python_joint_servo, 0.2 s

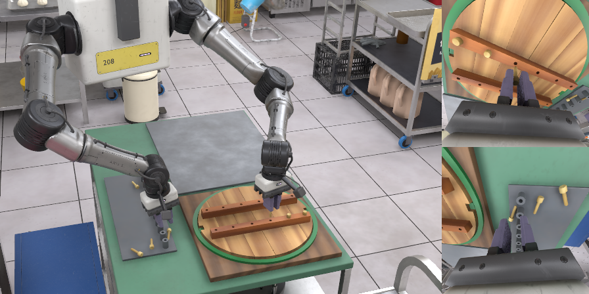R joints 77 25 -117 95 74 -52 81, 466 -80 934, 0 13 -99, -7 -99 -13, 20. L joints 56 29 -70 72 62 -83 39, 593 208 961, 0 0 -100, 0 -100 0, 11. Torso joints 595. Base. Camera 1705 -666 1982, -73 46 -51, 52 85 1
right.servo_j([1.341, 0.436, -2.044, 1.665, 1.299, -0.905, 1.419])
right.gripper.move(0.020)
left.servo_j([0.977, 0.509, -1.226, 1.257, 1.077, -1.444, 0.687])
left.gripper.move(0.011)
torso.move(0.595)
base.move(0.000, 0.000, 0.000)

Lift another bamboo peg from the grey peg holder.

right.servo_j([1.295, 0.451, -2.060, 1.668, 1.221, -0.984, 1.726])
left.servo_j([0.977, 0.510, -1.225, 1.258, 1.079, -1.444, 0.686])
left.gripper.move(0.000)
